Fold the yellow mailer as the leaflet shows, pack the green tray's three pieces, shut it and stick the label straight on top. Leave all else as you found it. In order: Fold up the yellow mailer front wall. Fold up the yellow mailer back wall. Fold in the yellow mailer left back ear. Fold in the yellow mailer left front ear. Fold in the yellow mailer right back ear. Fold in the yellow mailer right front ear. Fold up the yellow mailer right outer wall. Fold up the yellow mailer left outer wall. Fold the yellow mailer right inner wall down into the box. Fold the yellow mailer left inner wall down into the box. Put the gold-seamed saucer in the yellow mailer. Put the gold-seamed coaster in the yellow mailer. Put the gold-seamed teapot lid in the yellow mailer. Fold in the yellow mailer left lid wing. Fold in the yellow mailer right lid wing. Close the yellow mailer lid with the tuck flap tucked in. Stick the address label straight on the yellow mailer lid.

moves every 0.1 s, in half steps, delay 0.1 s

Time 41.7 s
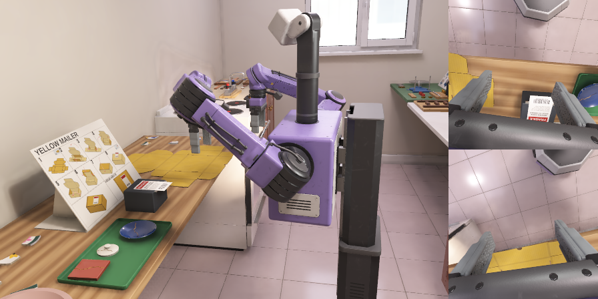C518 R525606645500600500469500405094e601585656 L472603579500600500469500405094e475545495

hold
R500496500 L500496500
R500486500e500486500 L500486500e500486500
R500472500e500472500 L500472500e500472500
R500454500e500456500 L500454500e500456500
R500440498e498446502 L500440498e502444500
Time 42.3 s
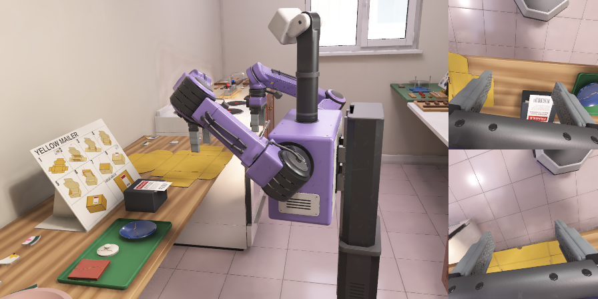C518 R525604645500600500469500405094e601583656 L472602579500600500469500405094e476544495

R500430498e496440502 L500432498e502438500
R500430498e496436502 L500430498e502436500
R500432500e498436500 L500434500e502436500
R500436500e500438500 L500436500e500438500
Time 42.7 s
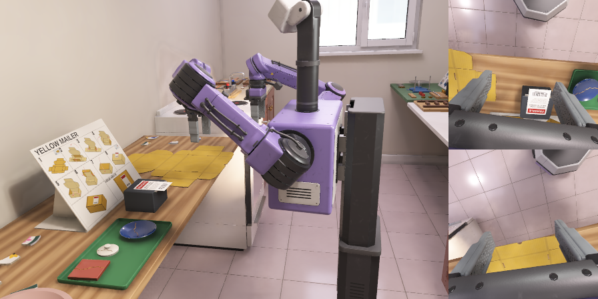C518 R525595645500600500469500405094e600575657 L472592579500600500469500405094e476536495

R500438500e500438500 L500438500e500438500
R500440500e500438500 L500438500e500438500
R500440500e500438500 L500440500e500438500
R500438500e500438500 L500438500e500438500
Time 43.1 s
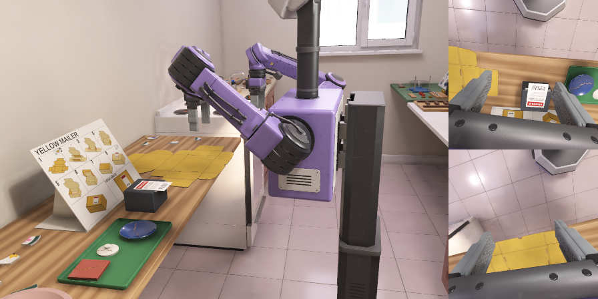C518 R525585645500600500469500405094e600566657 L472583579500600500469500405094e476526495

R500438498e500438500 L500438500e500438500
R500436498e500438500 L500438500e500438500
R500438498e500438500 L500438500e500438500
R500440500e502438500 L500442500e498440500
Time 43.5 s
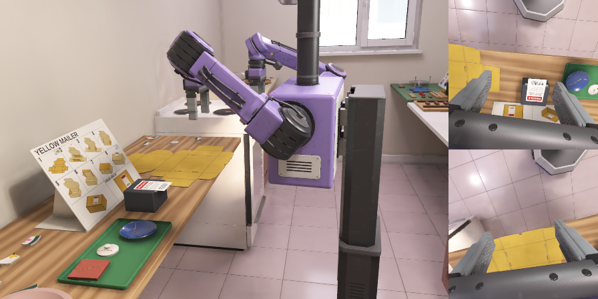C518 R525576645500600500469500405094e600556657 L472573579500600500469500405094e476517495

R500450500e504440498 L500450498e496442500
R500464500e506454498 L500464498e496456500
hold
hold
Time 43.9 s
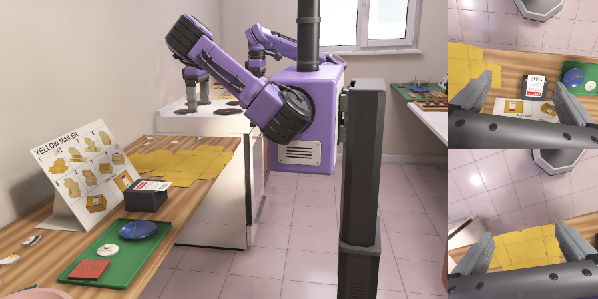C518 R525568645500600500469500405094e601547656 L472566579500600500469500405094e476508495

L500496500
hold
R500498500
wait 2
B500500499
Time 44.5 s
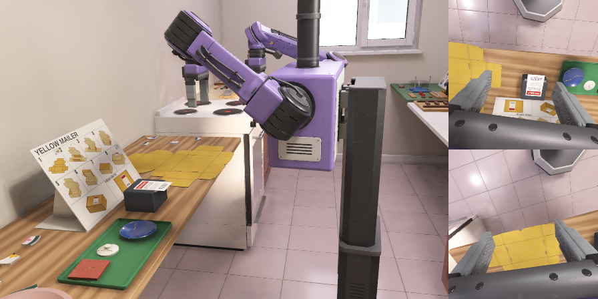C518 R525567645500600500469500405094e601546656 L472564579500600500469500405094e475507495

B500500495
B500500487
B500500478
B500500470
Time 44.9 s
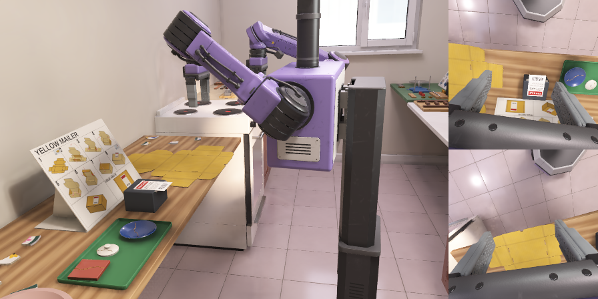C518 R527567645500600500467500406094e602546656 L472564581500600500467500406094e475507496

R504500502 B500500462
L502500502 B500500455
B500500448
B500500442
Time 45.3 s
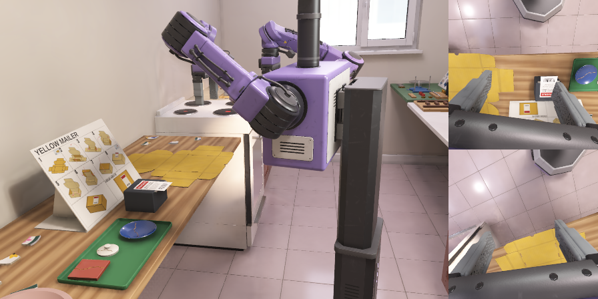C518 R541567649500600500457500410094e615546651 L479564591500600500457500410094e472507505

B500500435
L502498500 B500500430
B500500425
R502498498 L502498500 B500500421
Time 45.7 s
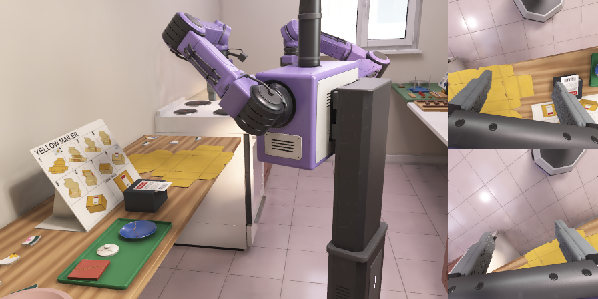C518 R563567652500600500441500419094e636546640 L492565605500600500441500419094e470507522

R502498498 B500500417
L502500500 B500500414
B500500411
B500500410
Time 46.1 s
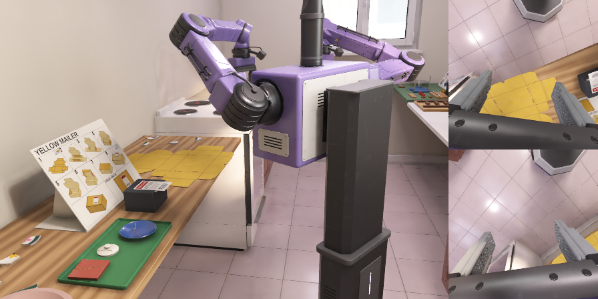C518 R592567648500600500424500435094e660546621 L512564620500600500424500435094e471507544

B500500409
B500500409
R500500498 B500500409
B500500411
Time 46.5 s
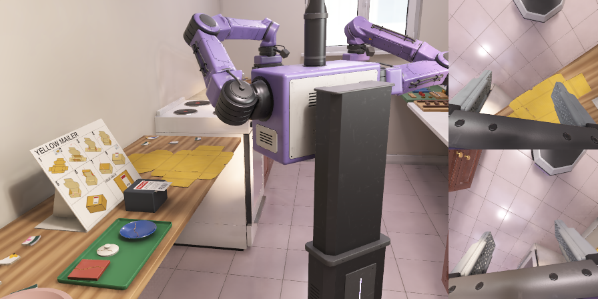C518 R622567638500600500410500457094e680546594 L537565631500600500410500457094e478507567

B500500414
B500500417
B500500420
B500500424
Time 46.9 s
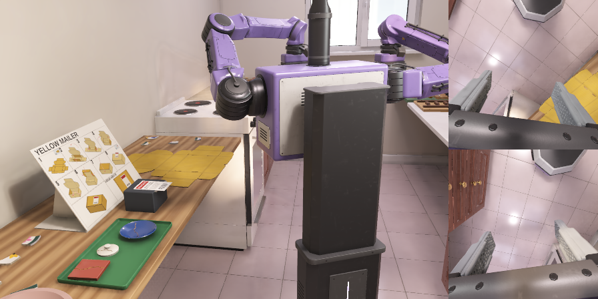C518 R646567621500600500402500479094e693546564 L562565634500600500402500479094e490507587

B500500429
B500500435
B500500441
R498498502 B500500448
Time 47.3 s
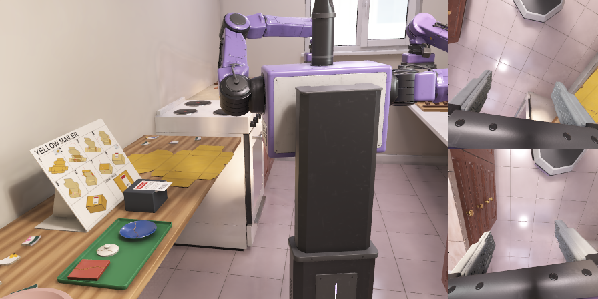C518 R663567603500600500400500499094e697546538 L583564633500600500400500499094e503507600

L496500500 B500500455
B500500463
R498500502 B500500470
B500500478
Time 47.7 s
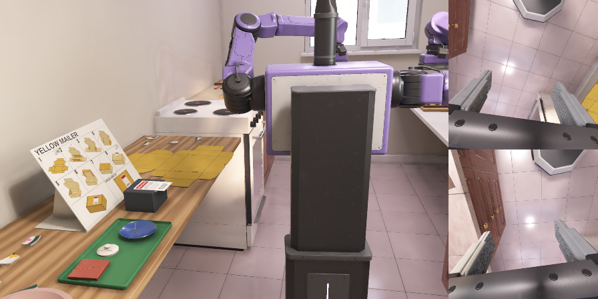C518 R671567591500600500401500511094e698546520 L595565629500600500401500511094e513507608

B500500486
R498500502 L498498502
B504500499
B511500500
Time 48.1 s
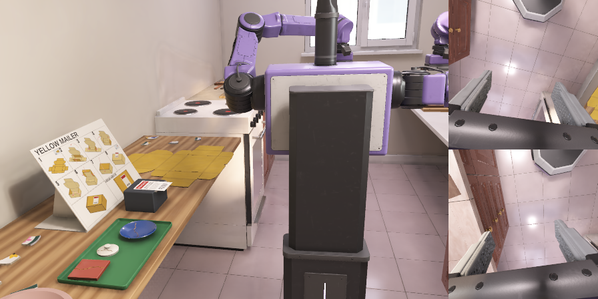C518 R673567587500600500401500514094e697546514 L599564628500600500401500514094e517507610

B520500500
B528500500
B536500500
L500504506 B543500500
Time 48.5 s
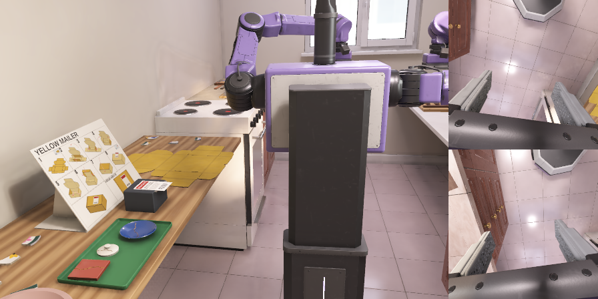C518 R674567595500600500401500514094e698546521 L600564637500600500401500514094e518507617

B550500500
B556500500
B562500500
B567500500
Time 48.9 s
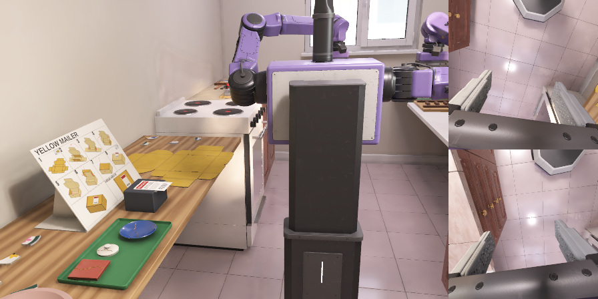C518 R677567616500600500401500514094e701546540 L603564657500600500401500514094e520507636

B571500500
B574500500
B576500500
B577500500
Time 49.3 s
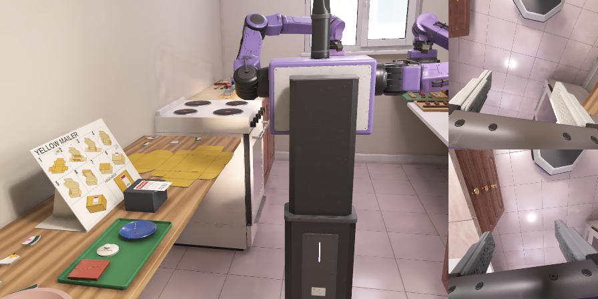C518 R681567645500600500401500514094e705546568 L607564686500600500401500514094e524507664

B578500499
B577500499
B575500499
B572500500
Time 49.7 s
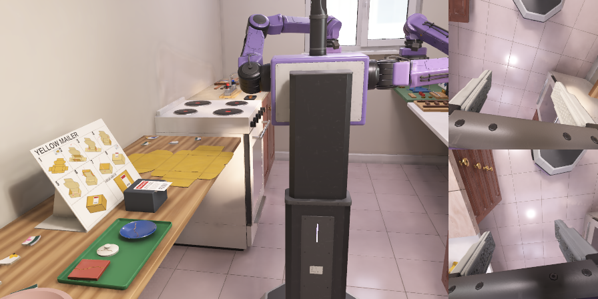C518 R686567676500600500401500515094e710546599 L612565717500600500401500514094e529507695

B569500500
B565500500
B560500500
B554500500
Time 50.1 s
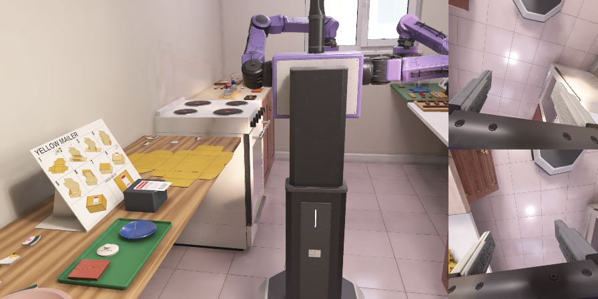C518 R690567703500600500401500515094e714546626 L616565744500600500401500515094e533507722

B548500500
R498498496 B540500500
B533500500
B524500500
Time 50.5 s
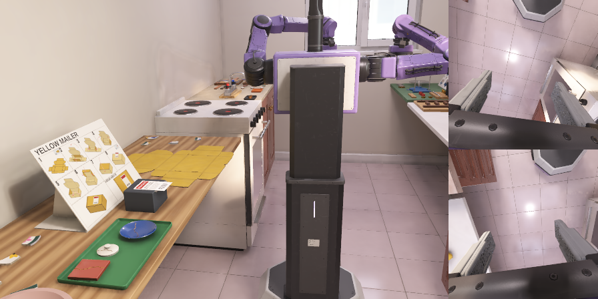C518 R693567721500600500401500515094e717546646 L619565763500600500401500515094e536507742

B516500500
B507500500
B502500502
B499500508
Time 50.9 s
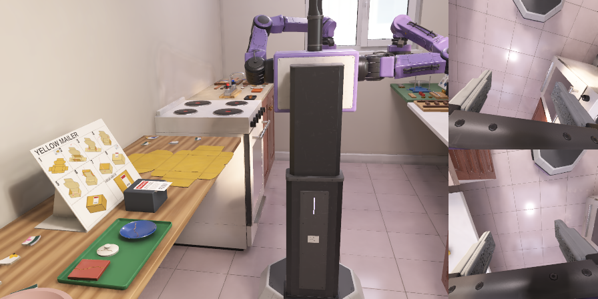C518 R693567727500600500401500515094e718546654 L619565768500600500401500515094e537507749

B498500516
B498500525
R498500504 B498500532
R498500504 B497500540
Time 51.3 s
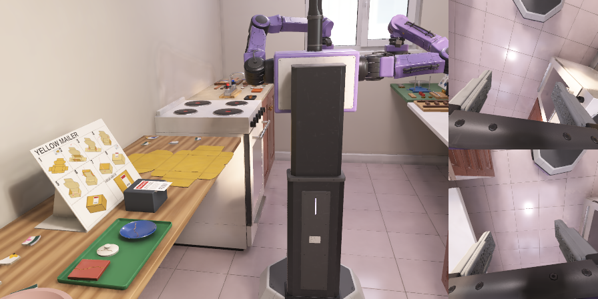C518 R690567731500600500400500510094e718546658 L614564768500600500400500510094e534507747

B496500546
L498498498 B495500553
B495500558
R498500500 B494500564
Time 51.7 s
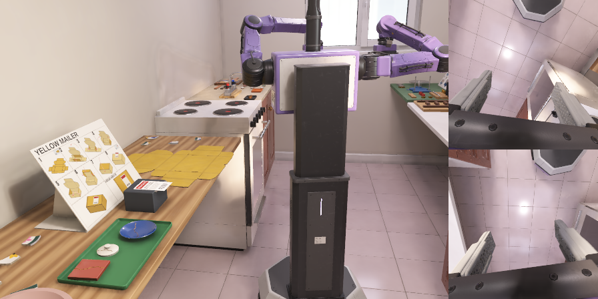C518 R681567743500600500400500496094e718546673 L601564770500600500400500496094e525507739

L496500500 B494500569
R498500502 B494500575
B494499579
B493499583
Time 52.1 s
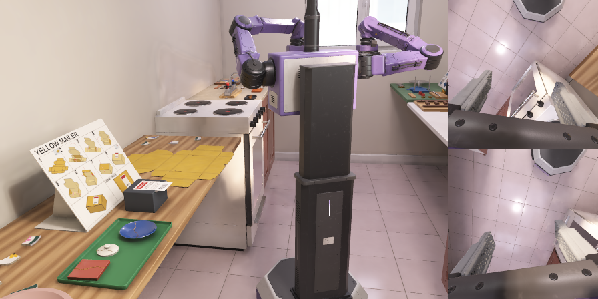C518 R664567758500600500403500477094e714546696 L580564768500600500403500477094e512507724

R498498500 B492499585
B492499588
B492499589
B492499591
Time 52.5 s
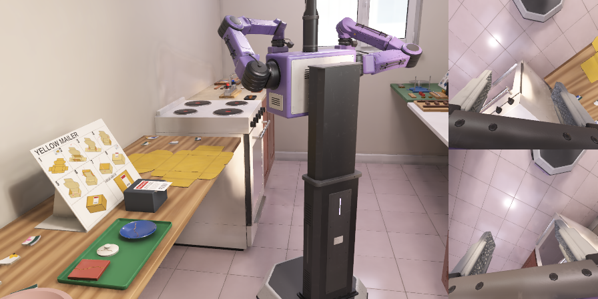C518 R640567771500600500411500454094e704546723 L555564761500600500411500454094e500507702

R498500500 L498500500 B492499591
B492499592
B492499591
R500500498 B493499589
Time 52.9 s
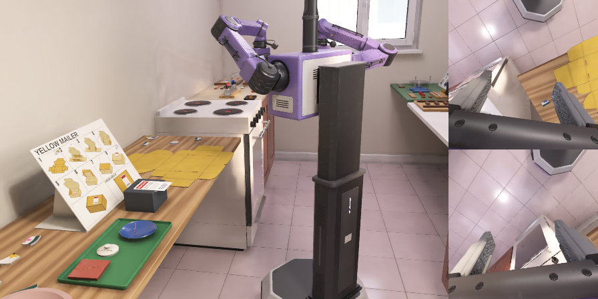C518 R611567778500600500426500433094e686546748 L532565747500600500426500433094e494507676

B493499586
B493499584
B493499581
B493499577
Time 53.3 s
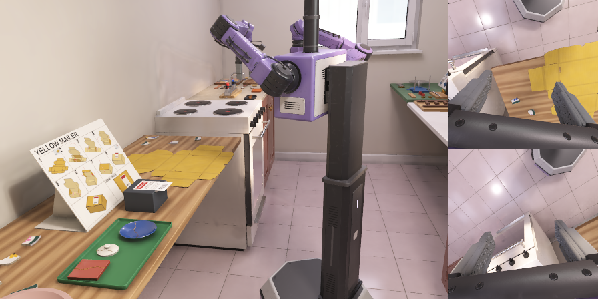C518 R584567778500600500444500417094e663546767 L514565729500600500444500417094e495507650

B494499572
B494499567
R502500500 B495499561
L502500502 B495499555
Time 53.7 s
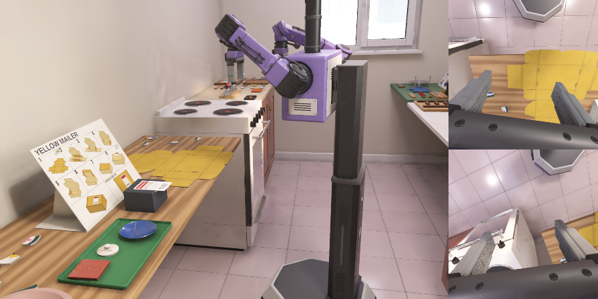C518 R561567773500600500461500408094e640546778 L503564711500600500461500408094e500507630

B496499549
B497499543
R502498500 B498499536
B498500528
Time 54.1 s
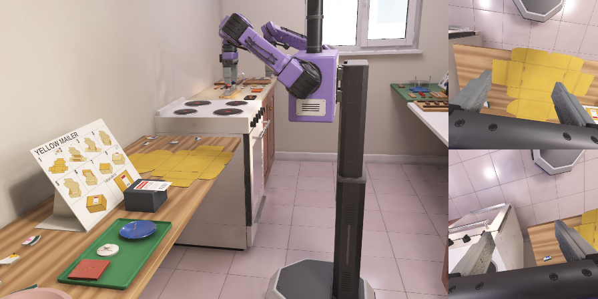C518 R548567767500600500474500403094e624546783 L498564699500600500474500403094e506507616

R502500502 L500500502 B498500521
B499500513
R504500502
hold
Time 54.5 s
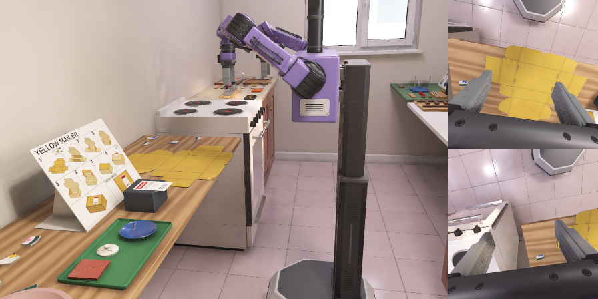C518 R542567765500600500479500402094e617546785 L497564693500600500479500402094e509507611

L500500502
hold
hold
hold
L498500500
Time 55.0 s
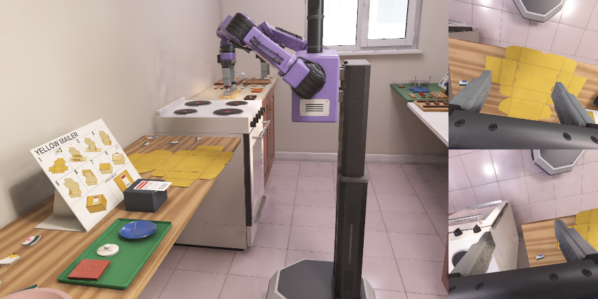C518 R543567765500600500479500402094e617546785 L497564694500600500479500402094e509507611

L492502502502498502500
L480504505506498506500
L463508510509494510500
L445510515515492517500
L425512520521490523500
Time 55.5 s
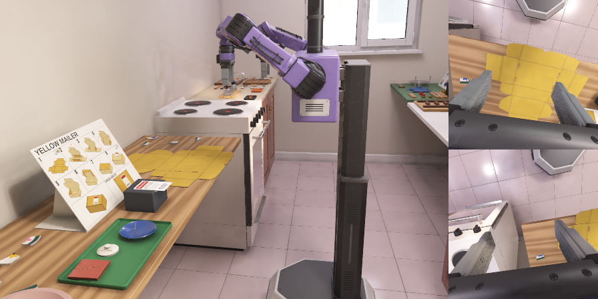C518 R543567765500600500479500402094e617546785 L495565695498600502480502402094e509507610

L409514525529488529500
L392514531534486534500
L380512534540484536500
L368506537546484538500
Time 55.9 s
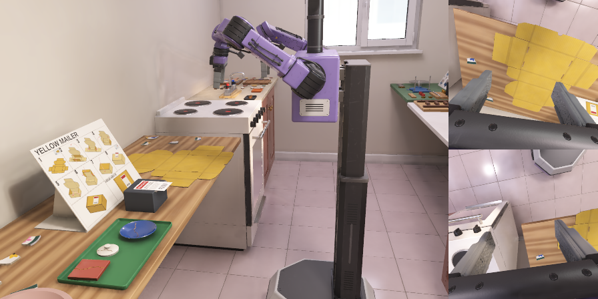C518 R543567765500600500479500402094e617546785 L482567698485598514485511402094e507510608

L362502539552486541500
L360496539558488541500
L364490539562492541500e472544459
L372484538566496539500e472546457
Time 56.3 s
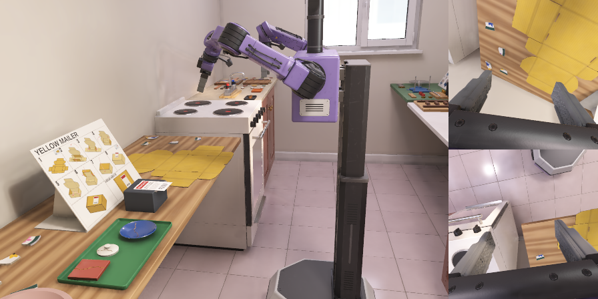C518 R543567765500600500479500402094e617546785 L463568704465587534488532406094e502515604

L386482534568502538500e474550455
L406480529570510534500e474554451
L431486523571520528500e475562447
L459492516567530523500e479562445
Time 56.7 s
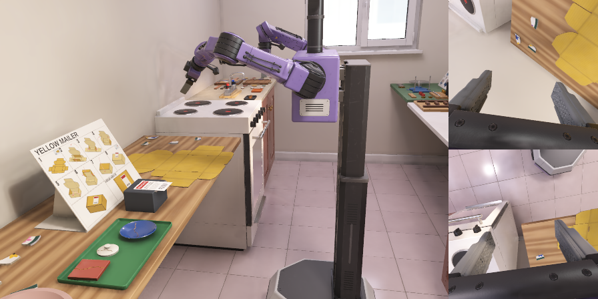C518 R543567765500600500479500402094e617546785 L444566710450563560481559422094e498522598

L488502509563540517500e483564441
L518514499555550515500e485564445
L547526488545560512500e489564445
L575542476529572516500e495558444
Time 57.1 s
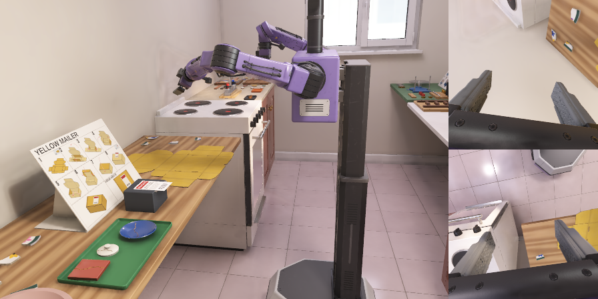C518 R542567765500600500479500402094e617546785 L439565712456533584463578450094e495531590

L598558461513582521500e499548450
L613576444494590532500e502534456
L618600424474594545500e504524462
L605620403455594556500e506512468
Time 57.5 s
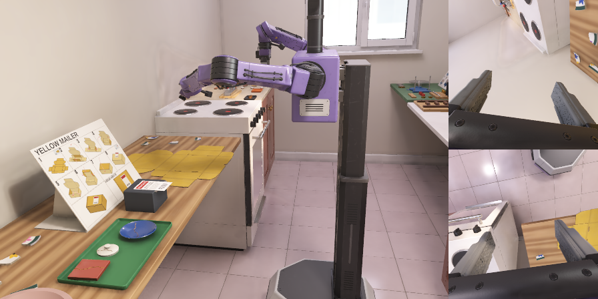C518 R542567765500600500479500402094e617546785 L451571708489519598441578478094e495539582

L580634384441590563500e507498476
L547638364431582567500e507488482
L514634350425574566500e509480486
L484622339421564564500e509478488
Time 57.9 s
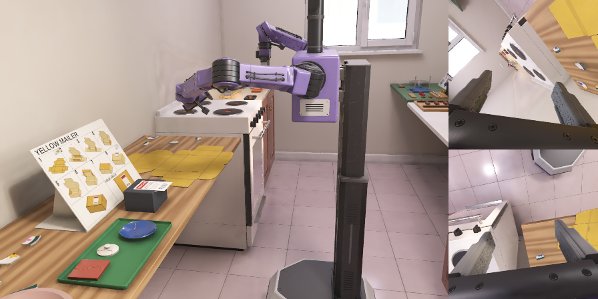C518 R543567765500600500479500402094e617546785 L465589692523544587415552496094e496540577

L460608332421556560500e507484490
L445588329421548556500e506482492
L432568332423540552500e506482492
L426548342428534546500e506484494
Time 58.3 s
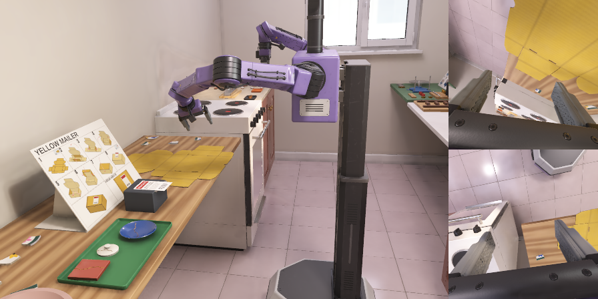C518 R543567765500600500479500402094e617546785 L462607668526581554403524510094e497538575

L425532356436526541500e504486496
L430516374442520535500e504486498
L439506393452516530500e504488496
L450500415461512524500e502492498
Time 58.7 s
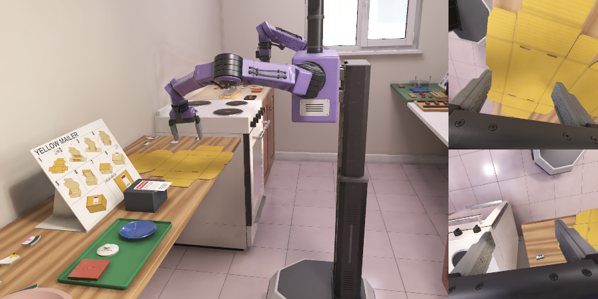C518 R542567765500600500479500402094e617546785 L451614646511597520402507520094e497536574

L463496438471508517500e502496498
L476496463481504511500e502496500
hold
L494498492
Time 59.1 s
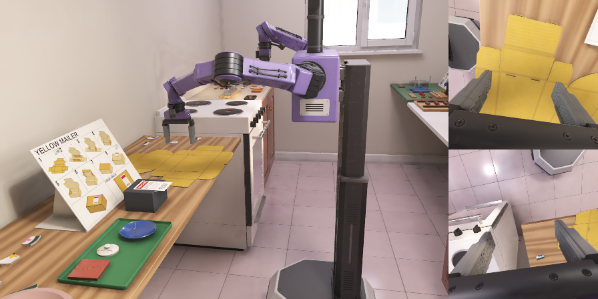C518 R543567765500600500479500402094e617546785 L445614635501600502403501524094e498535574

hold
hold
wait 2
R496502498500498500500
R484510493496494500500
